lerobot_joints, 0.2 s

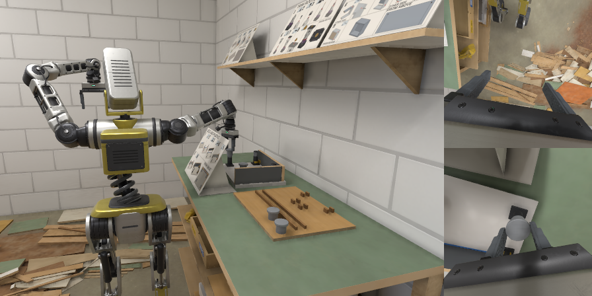R joints -43 115 18 62 -61 76 -132, 417 -593 971, 0 -1 -100, 91 41 0, 49. L joints 154 29 -122 89 -37 99 -132, 373 154 1246, 0 0 -100, 0 100 0, 110. Torso joints 401. Base. Camera -1253 -54 1371, 94 -27 -22, -28 -96 1
{"right_j1.pos": -42.9, "right_j2.pos": 115.5, "right_j3.pos": 18.1, "right_j4.pos": 62.3, "right_j5.pos": -60.6, "right_j6.pos": 75.8, "right_j7.pos": -132.4, "right_grip.pos": 44, "left_j1.pos": 154.4, "left_j2.pos": 29.4, "left_j3.pos": -121.9, "left_j4.pos": 88.9, "left_j5.pos": -37.5, "left_j6.pos": 99.4, "left_j7.pos": -132.2, "left_grip.pos": 100, "t1.pos": 401.0, "forward.pos": 0.0, "left.pos": 0.0, "turn_left.pos": 0.0}

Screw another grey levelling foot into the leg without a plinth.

{"right_j1.pos": -42.6, "right_j2.pos": 116.9, "right_j3.pos": 14.8, "right_j4.pos": 61.8, "right_j5.pos": -57.1, "right_j6.pos": 74.5, "right_j7.pos": -105.8, "right_grip.pos": 40, "left_j1.pos": 154.3, "left_j2.pos": 29.3, "left_j3.pos": -121.8, "left_j4.pos": 88.6, "left_j5.pos": -37.4, "left_j6.pos": 99.4, "left_j7.pos": -132.2, "left_grip.pos": 100, "t1.pos": 400.8, "forward.pos": -0.1, "left.pos": 0.0, "turn_left.pos": 0.0}
